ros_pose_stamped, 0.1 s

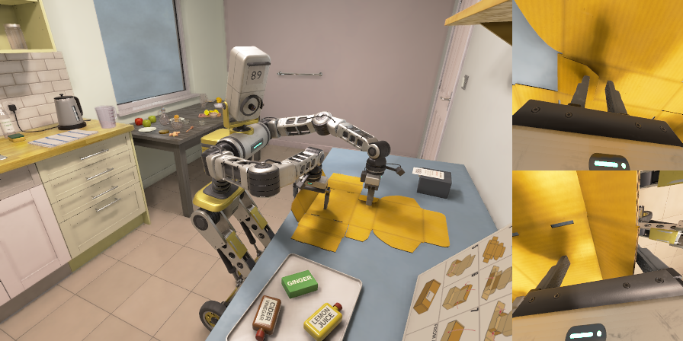R 365 -55 867, -3 15 -99, -100 0 3, 109. L 575 40 876, 0 0 -100, -4 -100 0, 30. Base. Camera 584 -982 1434, -40 82 -42, 90 43 -2
right_pose: {position: {x: 0.3649, y: -0.0554, z: 0.8675}, orientation: {x: -0.704, y: 0.707, z: 0.063, w: 0.042}}
right_gripper: {position: 0.1092}
left_pose: {position: {x: 0.5753, y: 0.0399, z: 0.8763}, orientation: {x: -1.000, y: 0.022, z: -0.002, w: 0.002}}
left_gripper: {position: 0.0303}
base: {forward: 0.0000, left: 0.0000, turn_left: 0.000}

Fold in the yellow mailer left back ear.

right_pose: {position: {x: 0.3654, y: -0.0562, z: 0.8512}, orientation: {x: -0.704, y: 0.705, z: 0.083, w: 0.019}}
right_gripper: {position: 0.1100}
left_pose: {position: {x: 0.5776, y: 0.0547, z: 0.8923}, orientation: {x: -1.000, y: 0.022, z: -0.001, w: 0.000}}
left_gripper: {position: 0.0302}
